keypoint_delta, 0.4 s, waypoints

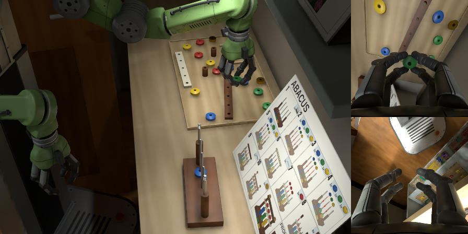R -337 918 800, 0 100 0, 69 0 72, 30, tips 18 -23 146, 18 23 147, -18 23 147, -18 -23 147. L 153 859 1138, 1 100 1, 93 -2 38, 6, tips 20 11 145, 18 -11 145, -18 -8 144, -18 10 145. Base. Camera 982, -2 66 75, 100 4 0

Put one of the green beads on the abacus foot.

R500500500497500496503500503t500499500i500501500m500501500r500499500 L453452367492500496504499501t499493497i500512495m500511496r500488495
